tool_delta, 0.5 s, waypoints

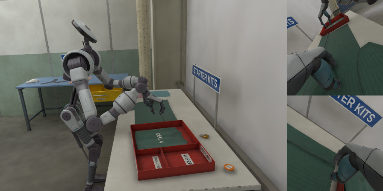R 83 624 1558, 5 100 0, 100 -5 3, 35, tips 21 30 153, 30 85 154, 6 85 154. L -2 708 2029, 1 100 -2, -38 2 93, 56, tips 21 -20 153, 30 -96 154, 6 -96 155. Base. Camera 1539, -1 29 96, 100 4 0

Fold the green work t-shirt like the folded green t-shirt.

R500500500500500500501t500500500i500501500m500500500 L560527469499500462500t500500500i500500500 B500500500
